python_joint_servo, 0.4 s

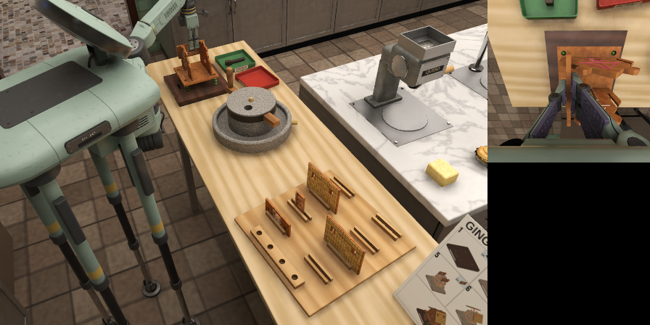R joints -61 109 81 51 80 108 30, 756 350 182, 0 0 -100, -40 -92 0, 6. Torso joints 618. Base. Camera -289 -984 1045, 51 52 -69, 68 -73 -5
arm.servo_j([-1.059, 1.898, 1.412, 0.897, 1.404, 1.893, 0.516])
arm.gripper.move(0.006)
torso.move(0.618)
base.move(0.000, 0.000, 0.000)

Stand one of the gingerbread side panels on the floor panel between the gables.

arm.servo_j([-1.080, 1.873, 1.417, 0.942, 1.408, 1.868, 0.498])
arm.gripper.move(0.000)
